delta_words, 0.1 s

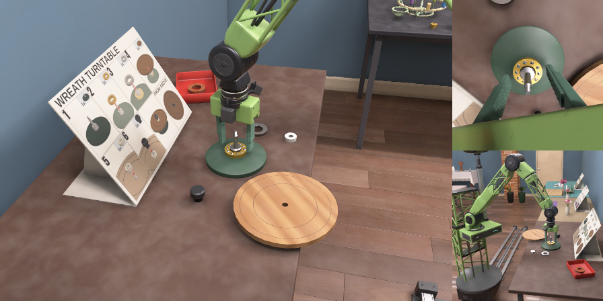R 5 656 905, 0 100 0, 88 0 -47, 68. Base. Camera 702, -2 60 80, 100 3 0

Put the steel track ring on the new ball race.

R right 3 up 37 away 7 tipaway 0 B500500500
